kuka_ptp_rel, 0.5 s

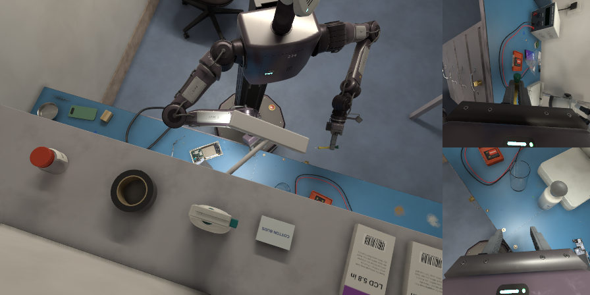R joints 75 54 -101 136 -58 -48 129, 381 -112 138, 49 17 -86, 47 -88 9, 60. L joints -36 56 3 135 -14 -32 131, 448 223 169, 78 -25 -57, 46 -39 80, 8. Torso joints 747. Base. Camera 718 -370 1459, -28 6 -96, 21 98 0

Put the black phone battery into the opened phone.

R: PTP_REL {A1 0.00, A2 -0.10, A3 0.02, A4 -0.03, A5 -0.10, A6 -0.01, A7 0.11}
L: PTP_REL {A1 -0.04, A2 0.01, A3 0.06, A4 -0.03, A5 -0.02, A6 0.07, A7 0.03}
L: GRIP(0.0)
SET_base({forward -13.6, left -45.9, turn_left 2.91})
